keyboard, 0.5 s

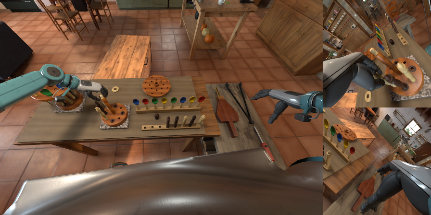R 432 416 248, 0 100 0, -13 0 99, 96, tips 15 -12 123, 21 106 124, 4 106 125. L -333 506 369, 0 100 2, -92 0 -39, 14, tips 15 -30 124, 22 -59 126, 4 -60 125. Base. Camera 682, 0 85 52, 100 0 0

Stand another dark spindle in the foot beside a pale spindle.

L> d20 r47 w5 q4 z14 thumb 0 5 0 index 0 -9 0 middle 0 -8 0
